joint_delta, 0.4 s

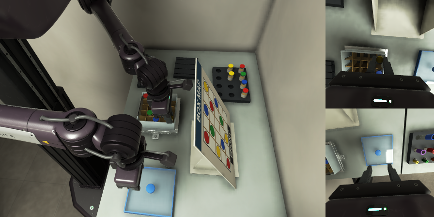R joints -34 -1 1 122 -2 -88 0, 276 -228 142, -1 0 -100, -1 -100 0, 46. L joints -3 13 -53 94 15 -74 40, 335 7 73, 20 0 -98, -1 -100 0, 19. Torso joints 945. Base. Camera 392 -420 708, -11 58 -80, 99 11 -5

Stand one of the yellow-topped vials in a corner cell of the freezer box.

R500499501500500500499500 L501499499498500500500515 B500500500
